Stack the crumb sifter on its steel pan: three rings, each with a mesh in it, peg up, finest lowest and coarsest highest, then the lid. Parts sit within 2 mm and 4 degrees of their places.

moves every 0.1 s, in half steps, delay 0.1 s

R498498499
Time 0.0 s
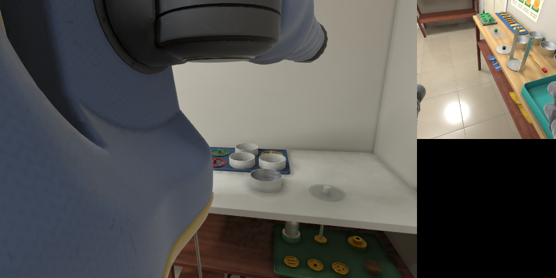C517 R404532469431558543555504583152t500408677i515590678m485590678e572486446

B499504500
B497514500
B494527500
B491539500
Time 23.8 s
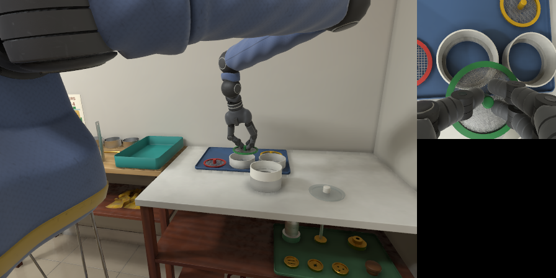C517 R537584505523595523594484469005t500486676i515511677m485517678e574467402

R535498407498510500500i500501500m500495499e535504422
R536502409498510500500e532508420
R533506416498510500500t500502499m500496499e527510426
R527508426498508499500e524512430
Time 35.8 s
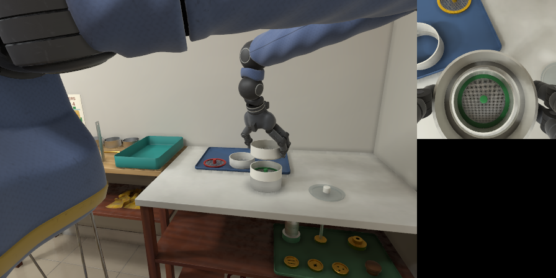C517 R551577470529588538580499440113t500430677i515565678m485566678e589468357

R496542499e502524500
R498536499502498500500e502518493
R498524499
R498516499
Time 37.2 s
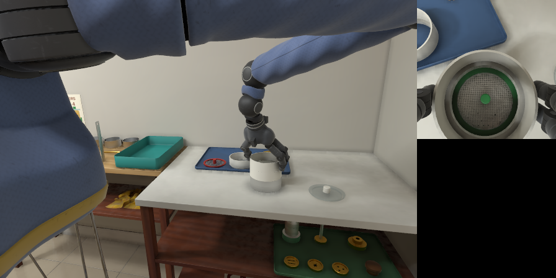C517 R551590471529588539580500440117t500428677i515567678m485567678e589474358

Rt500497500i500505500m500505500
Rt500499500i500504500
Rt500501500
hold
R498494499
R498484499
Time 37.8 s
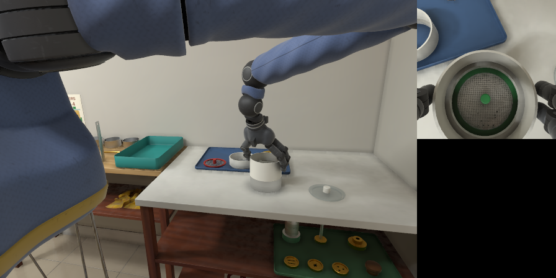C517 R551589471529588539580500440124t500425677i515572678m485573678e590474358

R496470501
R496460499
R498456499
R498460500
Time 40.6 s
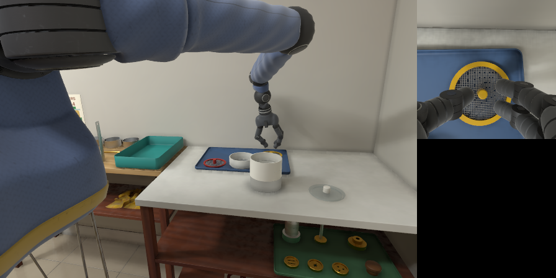C517 R575599552523595521593484467024t500473676i515520678m485520678e555479430

Rt500506499i500497499m500498499
R498496499t500499500i500501500m500501500
R498500500t500501500i500501500m500499500
R500510502t500500501i500503501m500503501
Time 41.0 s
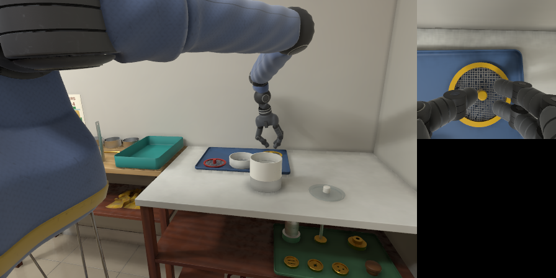C517 R576599552524595522593484467020t500476676i515519677m485519677e555479430

R504518501t500501501m500502501
R502526500
R500530500
R498528499
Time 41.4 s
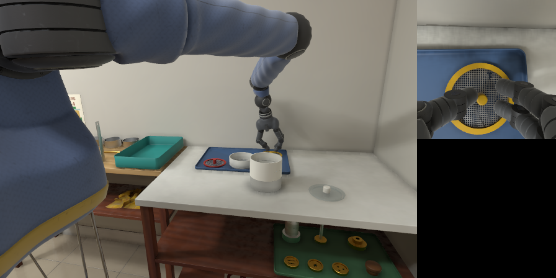C517 R576605553524595522593484467021t500477677i515521678m485521678e554482431

R498520499
hold
hold
R499504496
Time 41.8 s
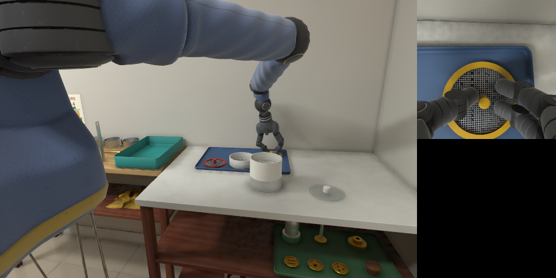C517 R576608553524595522593484467020t500478676i515521678m485521678e553485432

R499506496t500498501
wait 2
Rt500503501i500495500m500495500
hold
Rt500504501i500495500m500494500
Rt500499501i500499500m500499500
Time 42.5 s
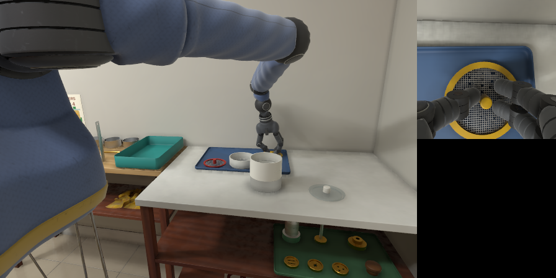C517 R576608553523595522593485467013t500482676i515518678m485518678e554485432

Rt500502499i500498499m500497498
Rt500504499i500497499m500495498
R499496496t500504498
R499482496t500503499i500497499
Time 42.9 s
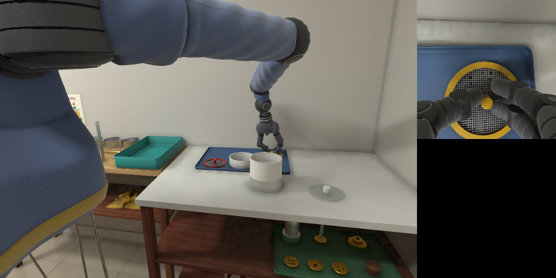C517 R576609553523595522593485467008t500484675i515514677m485516678e554485432

R496460493
R489436482500502500500t500500501i500501500m500497499
R485426463500504500500
R480432443
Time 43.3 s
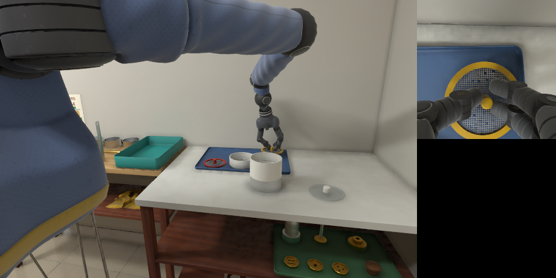C517 R576599550524595522593484466008t500484676i515513677m485516678e556480429

R476440428498504500500t500502499
R473446422t500503498i500499500
R471450421498502500500t500504498m500497499
R470452419498504500500i500498500m500496499
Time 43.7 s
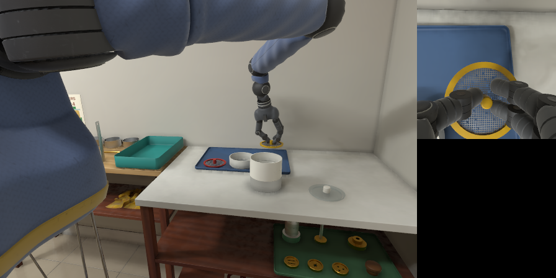C517 R571587534525594522592484464008t500484676i515514677m485516678e566470415

R470456417e531472441
R469462413498504500500e529476442
R469466413t500504499i500499500m500495499e527484442
R470472411e526484438
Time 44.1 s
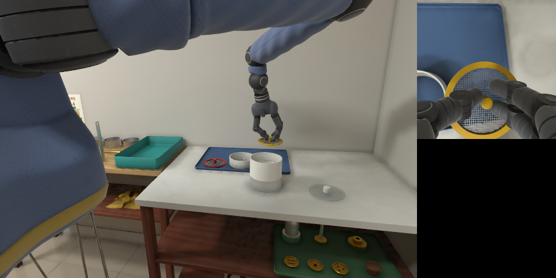C517 R565578515526594521591484461007t500485676i515512677m485516678e574463401

R470476409496504501500e523488443
R467480407i500499500m500494498e524494439
R466486410498504500500t500504499e524498437
R467496407e521504441
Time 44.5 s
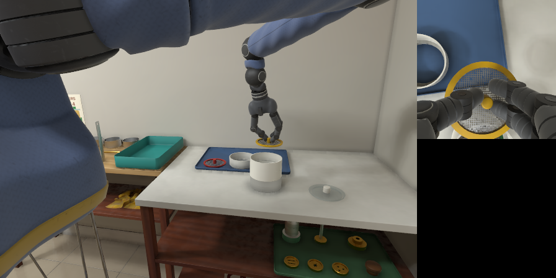C517 R559573495526594521590484460006t500485676i515511677m485516678e580460386

R468504411498504500500e519508444
R472512418e514510455
R476516434496504501500t500503499
R482516453m500495498
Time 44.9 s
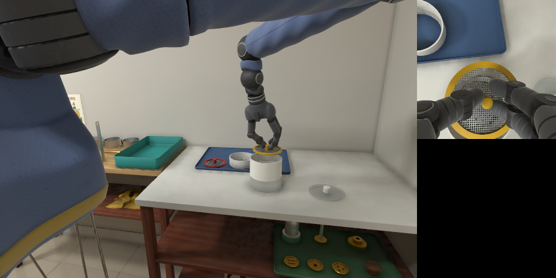C517 R553575476527594520589484458006t500485676i515511677m485516678e584460374

R489512472t500502500i500501501m500496499
R493504489
R495498497t500502499i500501500
Rt500501499
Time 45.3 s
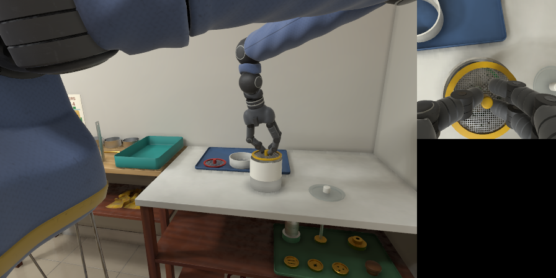C517 R551577471527595519589484457007t500485677i515512678m485516679e585462371

Ri500501500m500496499
Rm500497499
Rm500497499
Rt500503499m500496499
hold
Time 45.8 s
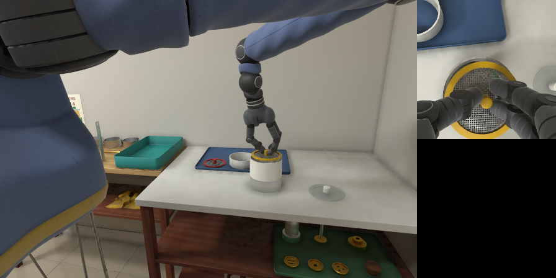C517 R551577471526595519589484457007t500484676i515512677m485516679e585462371

R497498503
R496500509
R496504509t500502499
R497506503
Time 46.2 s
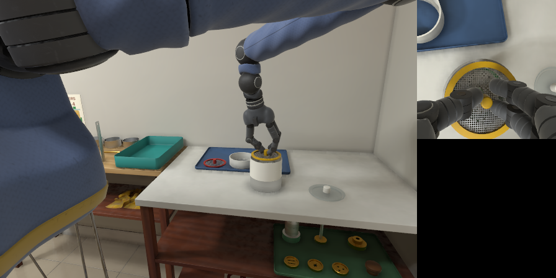C517 R551578473526595519589484457007t500484676i515512677m485516679e585462372

R498508499
R498510499m500497499
R498518499
R498526499m500496498
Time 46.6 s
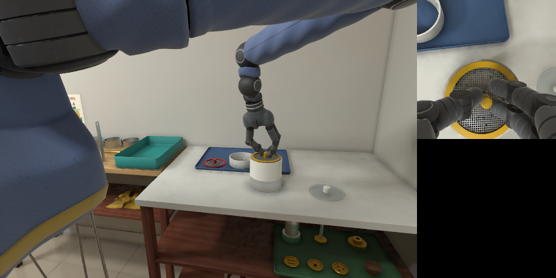C517 R551581473526595518589484457007t500484676i515512677m485516679e585463373

R498528499502500500500t500503499
R498524499
R500516498
hold
